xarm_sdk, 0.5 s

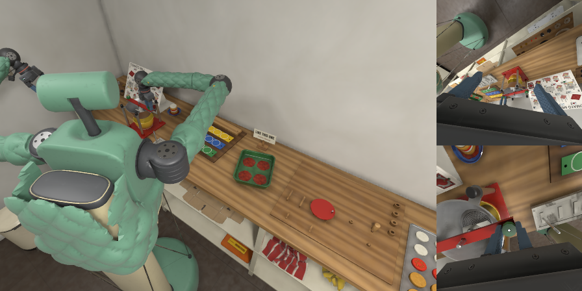R 706 150 220, 0 0 -100, -55 -84 0, 27. L 519 640 423, 12 -41 -90, 96 29 0, 110. Base. Camera -454 -516 1098, 70 13 -70, 17 -99 -1
right.set_servo_cartesian([705.7, 150.5, 220.5, -179.9, 0.0, -33.2])
right.set_gripper_position(211)
left.set_servo_cartesian([518.8, 640.1, 422.7, -179.8, 25.2, 106.6])
left.set_gripper_position(850)
base.move(0.0, 0.0, 0.0)

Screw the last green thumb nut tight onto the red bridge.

right.set_servo_cartesian([705.6, 149.9, 219.9, -180.0, 0.0, -74.2])
right.set_gripper_position(296)
left.set_servo_cartesian([518.8, 640.1, 422.8, -179.8, 25.2, 106.6])
